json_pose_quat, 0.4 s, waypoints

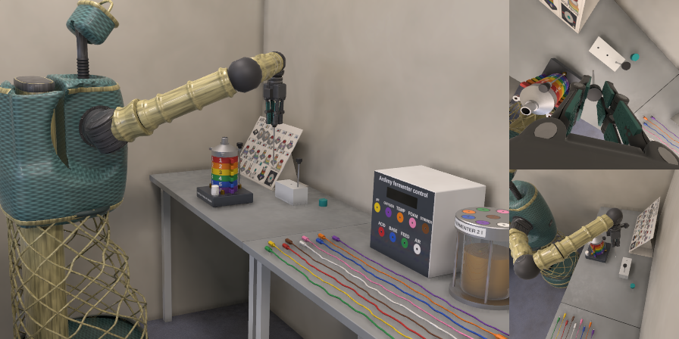R 776 -163 345, 1 0 -100, 32 -95 1, 22. Base. Camera -619 -2487 780, 48 85 -23, 87 -49 2
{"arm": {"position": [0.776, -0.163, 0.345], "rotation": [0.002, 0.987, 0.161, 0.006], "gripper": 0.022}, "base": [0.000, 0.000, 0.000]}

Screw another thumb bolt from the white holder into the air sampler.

{"arm": {"position": [0.664, -0.135, 0.418], "rotation": [0.001, 0.930, 0.368, -0.001], "gripper": 0.015}}
